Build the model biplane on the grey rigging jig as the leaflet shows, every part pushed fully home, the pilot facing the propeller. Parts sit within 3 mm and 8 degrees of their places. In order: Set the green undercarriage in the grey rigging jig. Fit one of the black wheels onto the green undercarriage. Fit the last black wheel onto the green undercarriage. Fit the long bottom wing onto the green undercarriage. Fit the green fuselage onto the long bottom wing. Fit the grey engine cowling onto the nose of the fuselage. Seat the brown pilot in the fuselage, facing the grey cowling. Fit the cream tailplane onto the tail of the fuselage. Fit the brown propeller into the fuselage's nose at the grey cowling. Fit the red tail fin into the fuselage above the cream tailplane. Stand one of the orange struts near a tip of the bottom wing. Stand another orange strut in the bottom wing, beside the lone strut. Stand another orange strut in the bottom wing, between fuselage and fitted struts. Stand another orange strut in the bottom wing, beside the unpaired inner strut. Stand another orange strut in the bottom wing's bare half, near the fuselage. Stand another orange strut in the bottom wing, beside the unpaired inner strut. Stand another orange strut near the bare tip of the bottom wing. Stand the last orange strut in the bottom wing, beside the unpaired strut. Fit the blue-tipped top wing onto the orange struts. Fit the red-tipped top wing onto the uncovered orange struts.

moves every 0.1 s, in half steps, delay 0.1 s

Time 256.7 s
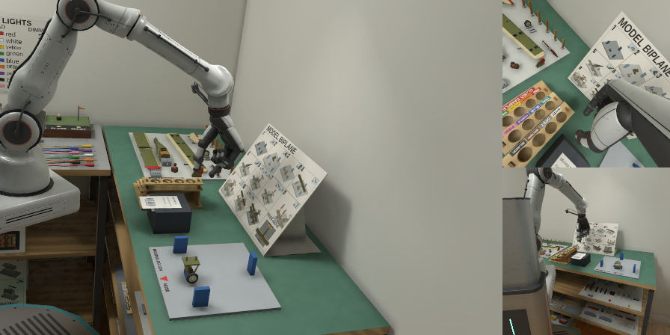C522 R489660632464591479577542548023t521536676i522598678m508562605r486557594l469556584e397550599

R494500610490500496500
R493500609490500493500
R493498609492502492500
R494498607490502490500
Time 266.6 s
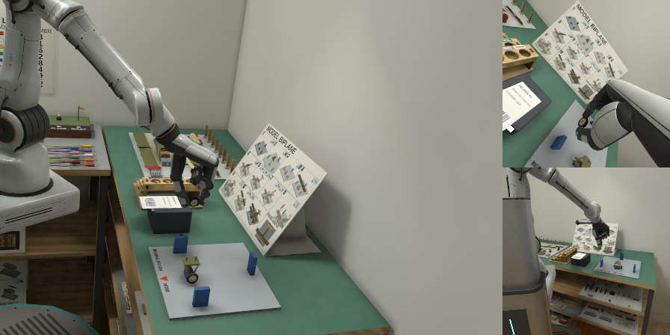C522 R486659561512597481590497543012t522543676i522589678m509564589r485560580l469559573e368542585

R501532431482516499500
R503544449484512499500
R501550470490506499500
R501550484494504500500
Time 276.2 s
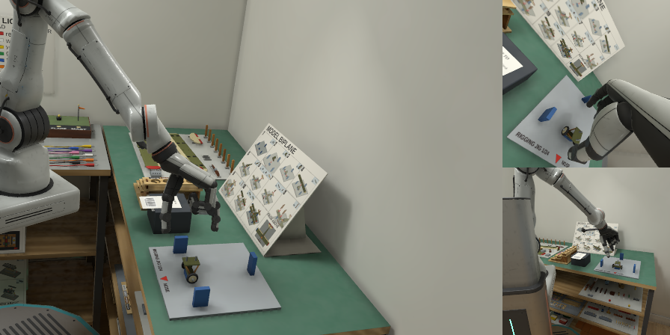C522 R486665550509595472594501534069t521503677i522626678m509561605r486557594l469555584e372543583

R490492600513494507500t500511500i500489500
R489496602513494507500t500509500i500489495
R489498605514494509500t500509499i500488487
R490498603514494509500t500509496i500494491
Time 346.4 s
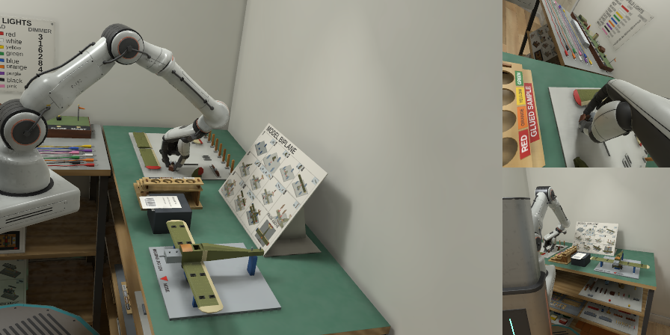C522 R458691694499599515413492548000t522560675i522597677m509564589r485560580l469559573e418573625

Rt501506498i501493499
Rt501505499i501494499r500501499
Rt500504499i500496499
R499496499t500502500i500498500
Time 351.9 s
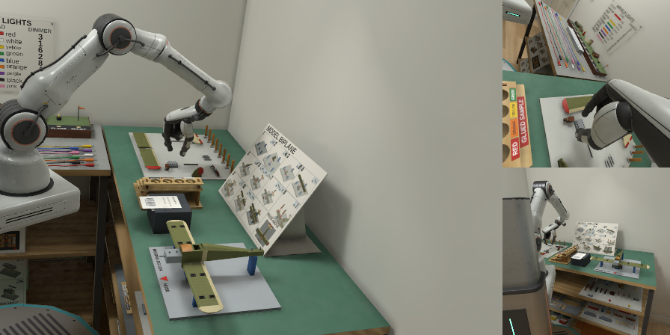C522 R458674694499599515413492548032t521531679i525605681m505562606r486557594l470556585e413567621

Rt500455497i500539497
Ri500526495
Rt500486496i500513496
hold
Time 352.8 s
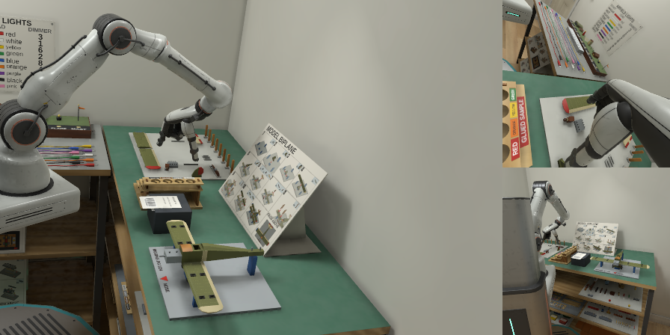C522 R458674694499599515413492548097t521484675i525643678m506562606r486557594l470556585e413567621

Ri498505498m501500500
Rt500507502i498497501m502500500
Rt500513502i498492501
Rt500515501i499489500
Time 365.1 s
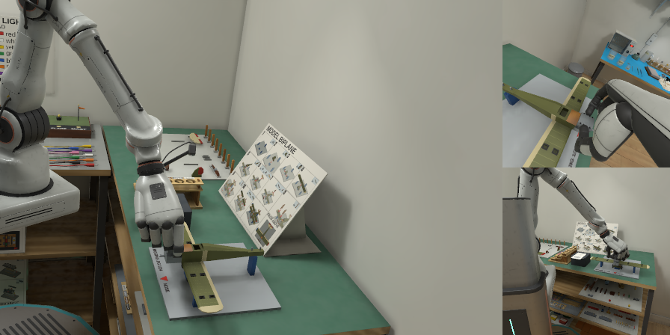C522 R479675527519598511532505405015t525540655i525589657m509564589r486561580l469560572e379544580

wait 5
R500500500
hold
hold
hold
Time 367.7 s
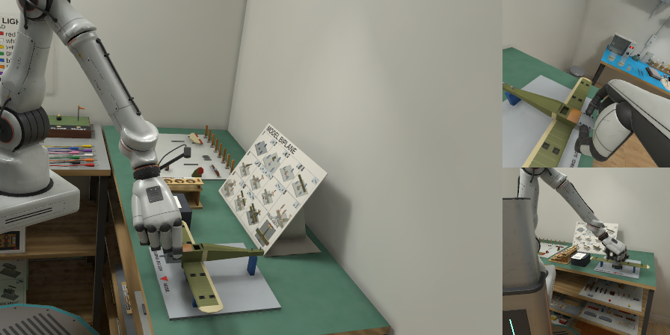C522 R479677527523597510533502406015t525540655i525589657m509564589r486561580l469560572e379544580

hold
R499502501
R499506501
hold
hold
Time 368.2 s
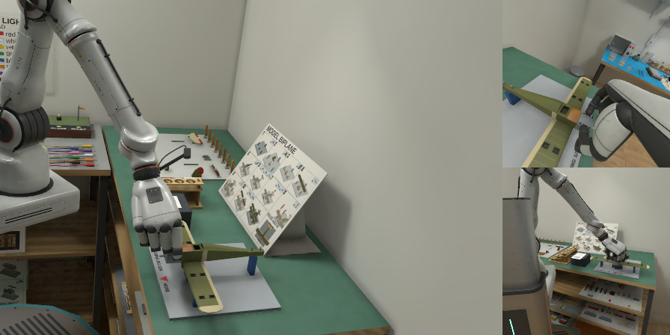C522 R479678527523597510533502406015t525540655i525589657m509564589r486561580l469560572e380544579

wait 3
Rt500505499i501496499
Rt500499500i500499500
Ri500501500
Rt500498500i500502500
R499502501t500497500i500503500
Rt499497500i499503500
Rt499495500i499507500m500498506r500499502l501497503
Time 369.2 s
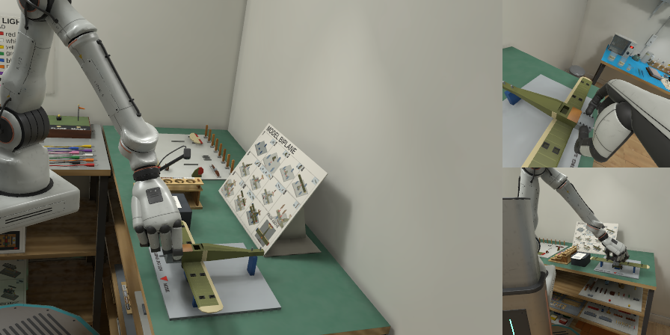C522 R478678527523597510533502406019t525538655i525592657m509564589r486561580l469560572e380544579

Rt499498500m500497510r500497509l500498503
Ri500503500m500498511r500499507l500499506
Rt500501500m500500509r500499504l501499504
Rr500500503l502497505
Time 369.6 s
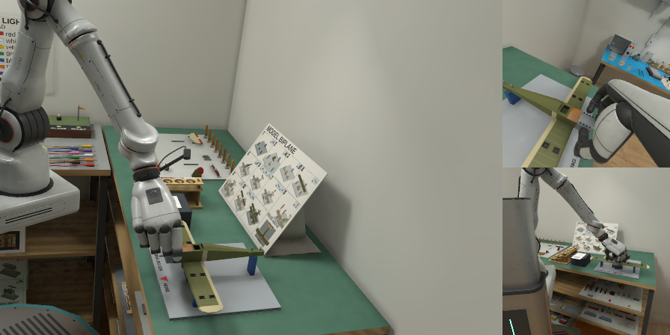C522 R478678527523597510533502406023t524535655i524598657m509561600r486559587l469558577e380544579

Rm500501503l501498505
Rr500500503l500499505
Rm500500501r500500503l500500503
hold
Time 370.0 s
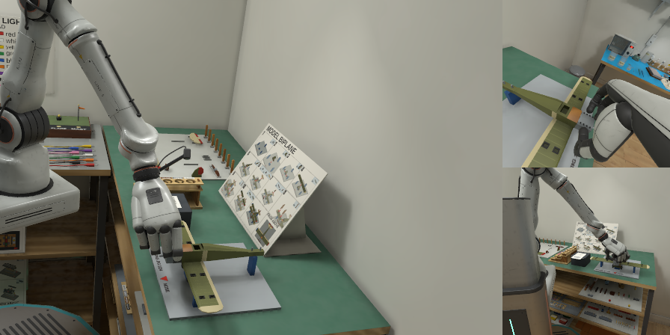C522 R478678527523597510533502406023t524535655i524597657m509562605r486558591l469555583e380544579

R500494500r500499502
R500484500
R500472500
R499462501
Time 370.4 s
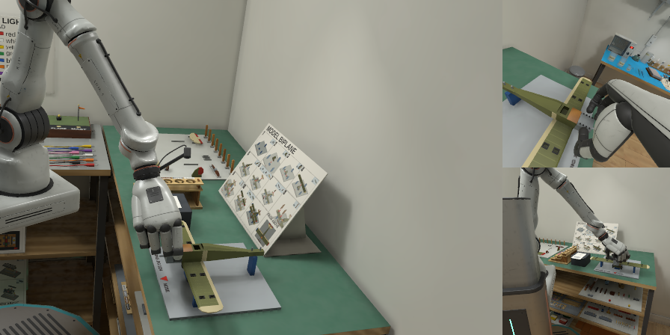C522 R479676527523597510533502406023t524535655i524597657m509562605r486557593l470555584e378544580

R500460503
R500468503
R500480500
hold
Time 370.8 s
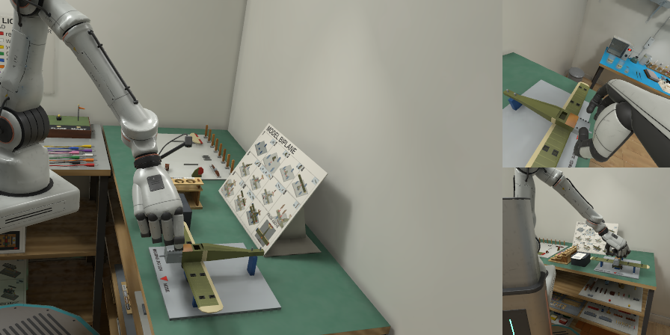C522 R479668527523597510533502405023t524535655i524597657m509562605r486557593l470555584e373543582

hold
hold
R499498501t500499501i499502502
Rt500492511i497512513
Rt500477520i497531520
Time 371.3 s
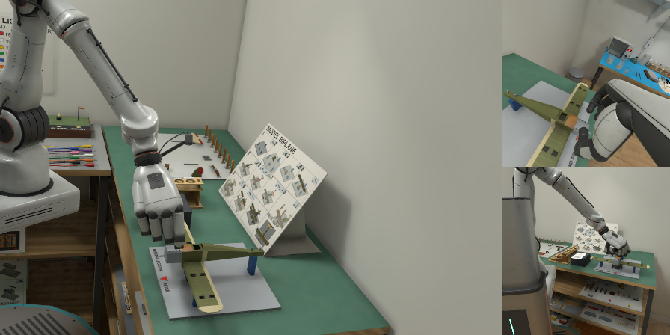C522 R478668527523597510533502406025t524534656i523599659m509562605r486557593l470555584e373543582

Rt501461519i499541515
Rt499464509i501532504
Rt498477500i502512499
Rt498489498i501505499
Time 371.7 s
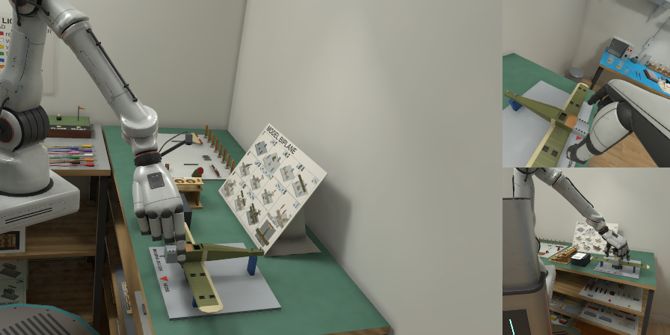C522 R478668527523597510533502406090t523492677i521644677m509562605r486557593l470555584e373543582

hold
Rt499497499
hold
R500496503t499506501i499497501
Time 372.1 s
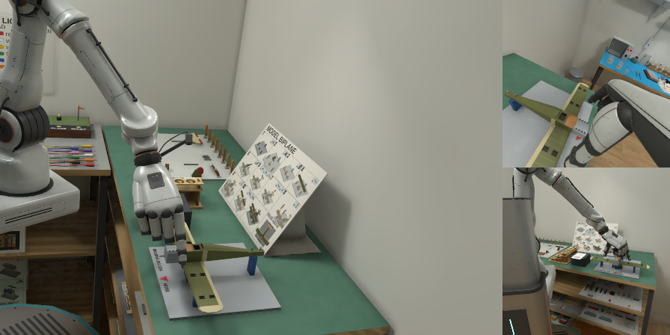C522 R478668527523597510533502406099t522484675i522647677m509562605r486557593l470555584e373543582

R499480507t500512501i499491501
R497464517t500515501i500488501
R493466549499502504500t500512500i500491500
R489482582497504508500t500512500i500494498
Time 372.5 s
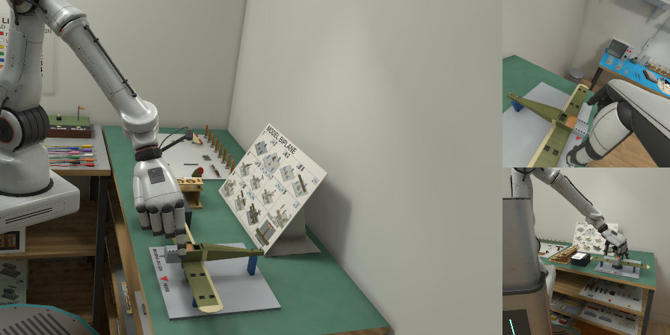C522 R478663530523597510532502405078t522499677i521634680m509562605r486557593l470555584e368542585

R486494602497504508500t500512500i500493499
R486498607497502508500t500513500i500489500
R486500610499502510500t500511500i500488500
R487502609499504510500t500510500i500488500
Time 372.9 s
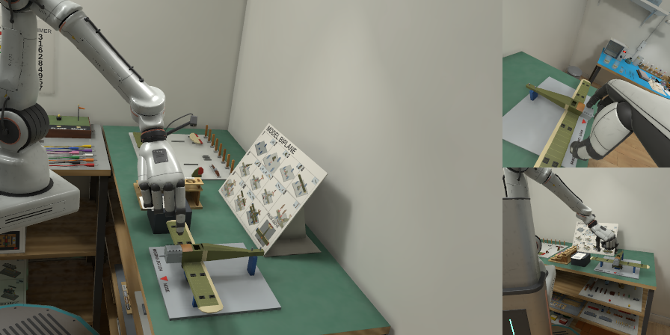C522 R475661552518598505529500404056t521515677i521623678m509562605r486557593l470555584e363542587

R486502607500504511500t500509500i500488500
R487502606500502511500t500509500i500488500
R487502609500502511500t500509500i500488500
R486502607500502511500t500509500i500495500
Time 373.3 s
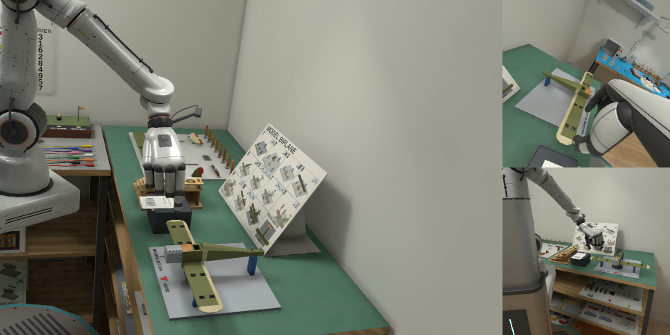C522 R471661575511599502526499403037t521527677i521607678m509562605r486557593l470555584e366542588

R486502607500504511500t500502500i500495500
R487502609500504511500t500503500i500496500
R487502606500502511500t500502499i500495499
R484502606500502511500t500501500i500498500
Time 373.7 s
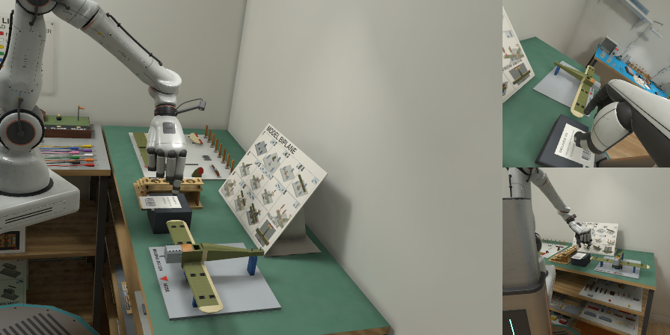C522 R468661598505600499523497403027t521532677i522600678m509562605r486557593l470555584e374543594

R486502607501504510500t500502500i500497500
R486502607501504510500t500506499i500493499m500500497r500500498l501501498
R486502605500504511500t500501500i500501500m500500501r500500501l501500501
R487502606500504511500t500498500l500500501
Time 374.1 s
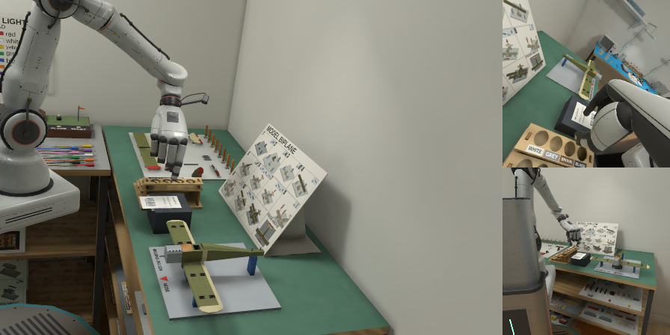C522 R464662621498600496520497402020t521537676i522595677m509562603r486557592l470556583e383546604

R487502606499504510500
R486500607499504510500
R486500605499504510500
R487502606499504510500
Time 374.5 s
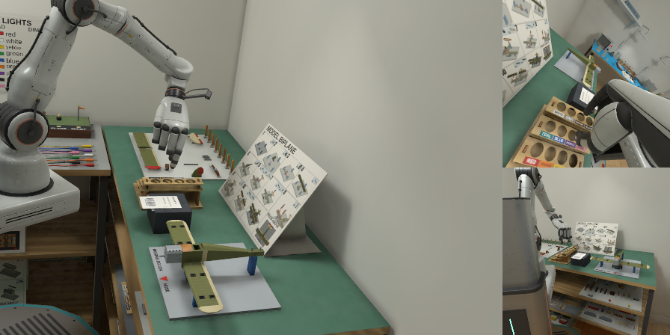C522 R460661644491599493516495401026t521534676i522599678m509562606r486557594l470555585e391553617

R486502605499504510500
R484502606501504510500
R484502606500504508500
R487502603499504510500
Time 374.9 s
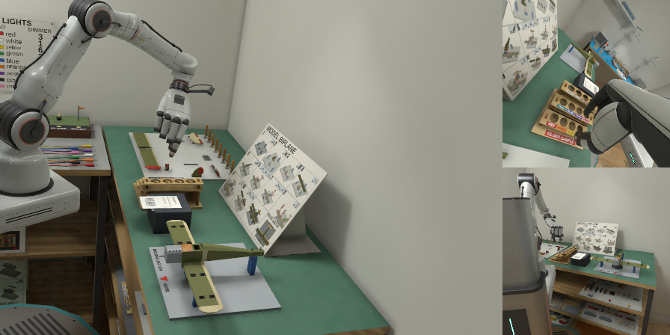C522 R456662667484598491513493401026t521534676i522599678m509562606r486557594l470555585e398563632

R487512600500504508500
R489524590500504508500
R489542574
R494556554501502504500
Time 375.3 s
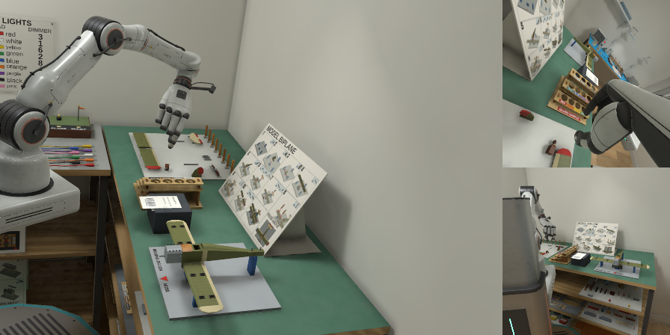C522 R453665688478597489511491401026t521534676i522599678m509562606r486557594l470555585e403579647

R497562531
R500562517
R500554506503500500500
R501544501
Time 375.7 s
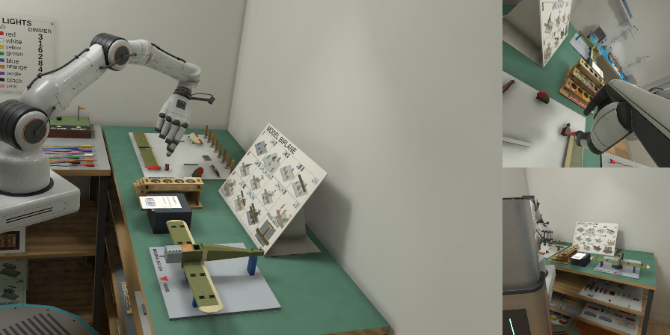C522 R452678695476596489511491401026t521534676i522599678m509562606r486557594l470555585e405588652

R501526499
hold
hold
hold
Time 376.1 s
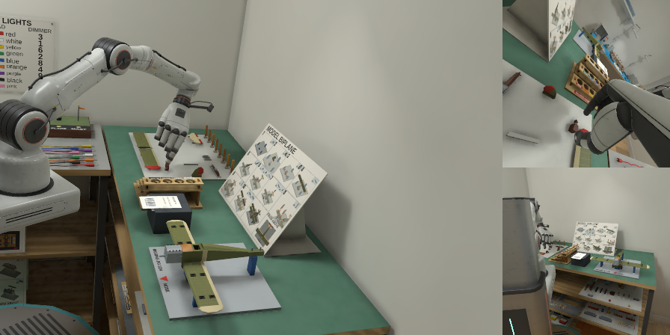C522 R452683695476596489510492401026t521534676i522599678m509562606r486557594l470555585e405589652

hold
hold
R501498496
hold
hold
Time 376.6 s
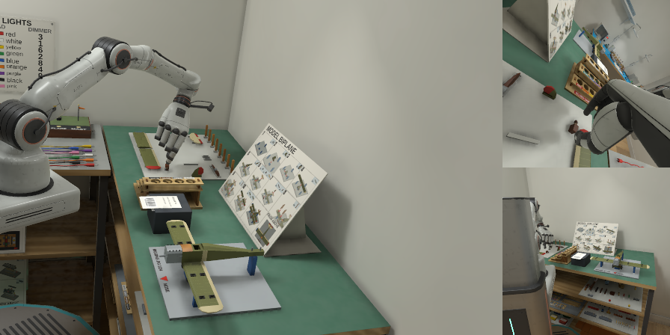C522 R453683695476597490510492401026t521534676i522599678m509562606r486557594l470555585e405589652

hold
R496506496503504497500
R494512494506508494500
R494516494506508494500
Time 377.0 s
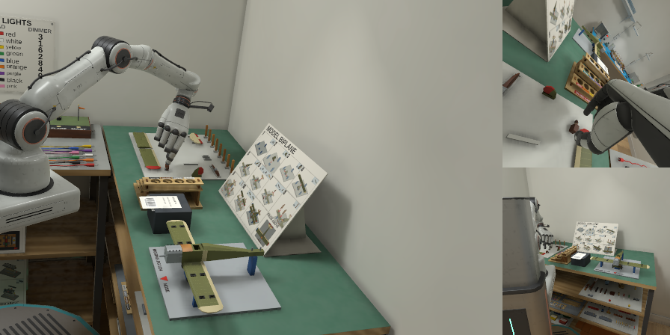C522 R452685695478597492507494400026t521534676i522599678m509562606r486557594l470555585e405587651

R494520497506508494500
R497522497
R500520497
R500520497
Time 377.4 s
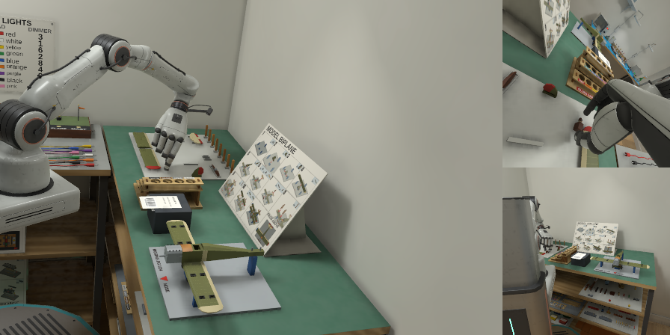C522 R452689695480598495504496400026t521534676i522599678m509562606r486557594l470555585e405587651

R499518499
R499510499
hold
Rt500499501
hold
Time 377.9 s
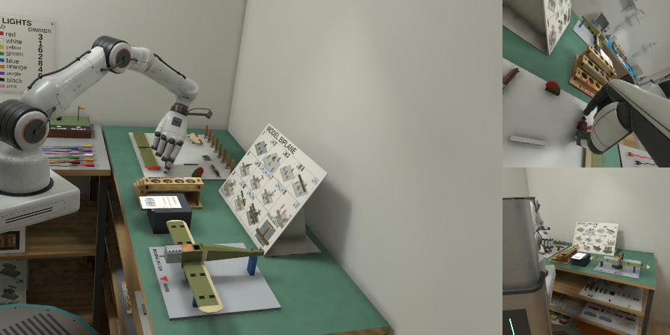C522 R452692695480598496504496400025t521535676i522599678m509562606r486557594l470555585e405588652

hold
Rt500504500i499495500
Rt500505500
Ri500495500
Rt500505500i500494500
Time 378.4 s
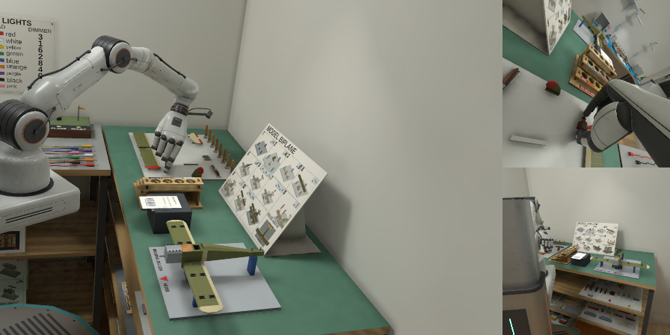C522 R452692695480598496504497400020t521537677i521595678m509562606r486557594l470555585e405588652

Rt501505500
Rt501505500i500494500
Rt501504499i500497499m499500499r500500499
Rt501507498i501493498m500500496r500500496l501501497
Ri501494498m500499495l501501496
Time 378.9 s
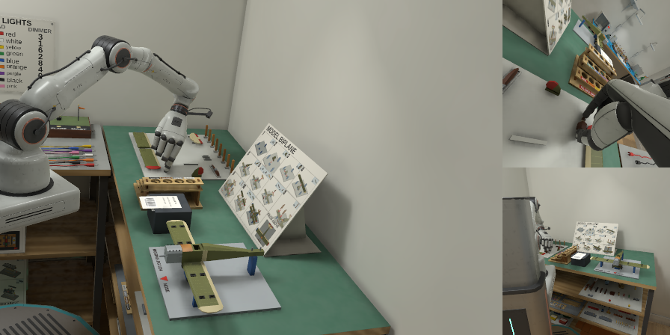C522 R452692695480598496504497400017t520538677i521591678m509562605r486557593l470555585e405588652

Rt501509498i501493498m500500495r500500496l501501496
Rm500500495r499500496l501501496
hold
Ri501494499m500500496r500501496l500501497
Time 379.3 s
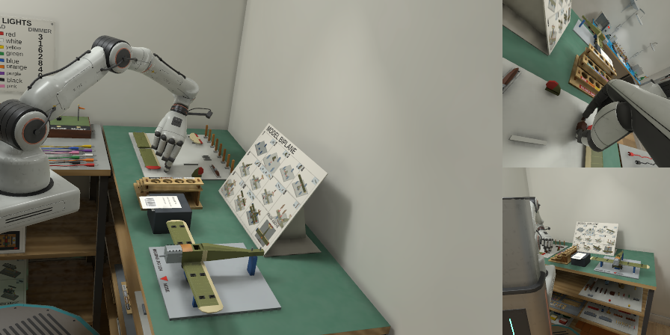C522 R452692695480598496504497400017t520538677i522590678m509562598r486557588l470557579e405588652

R500500497500498500500m500500496r500501496l500501497
R503498500499492501500
R503496503497488500500m500501496r500501497l500501498
R503496506497486500500
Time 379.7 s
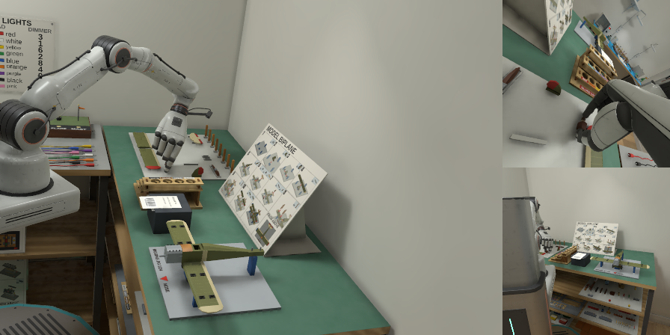C522 R452692695479598495507496400016t520539677i522591678m509562594r486558584l469558576e405588652

R506498506499484501500r499502498l500500499
R507500504499484501500
R506498506499484501500
R504496507500484500500
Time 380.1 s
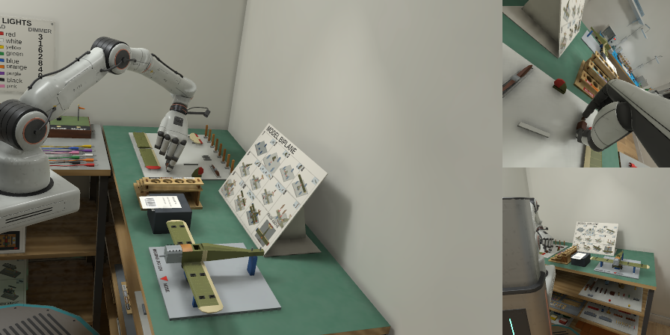C522 R453692696479597491519495402016t520540676i522591679m509563591r485560581l469559574e404589654

R507498507499484499500
R506498506497484500500
R506498506499484501500
R506498506500484500500
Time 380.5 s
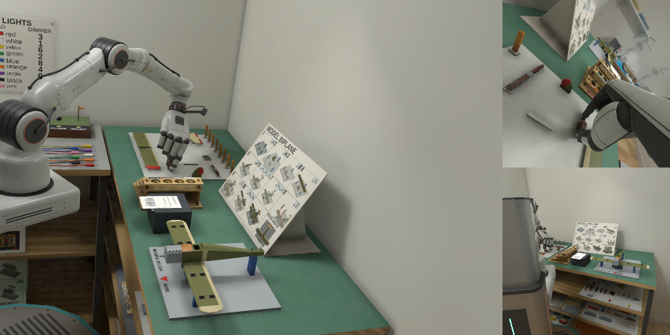C522 R455691698480597487531493405016t520539676i522591679m509563591r485560581l469558574e403590655

R506500506500484500500
R506500506499484501500
R506498506499484501500
R504498507500484500500
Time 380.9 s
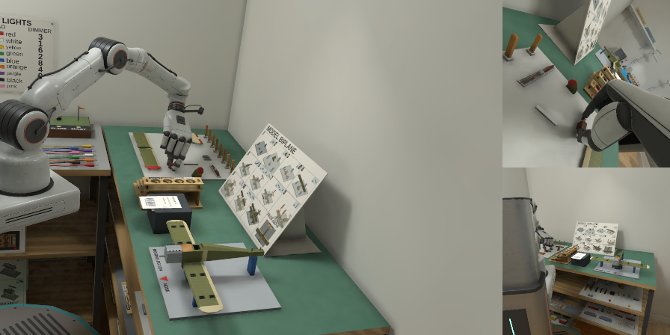C522 R456691700481597483543493410016t520539676i522591679m509563591r485560581l469558574e402590655

R504498507500484500500
R506498506499484501500
R506500506499484501500
R504502504500486500500
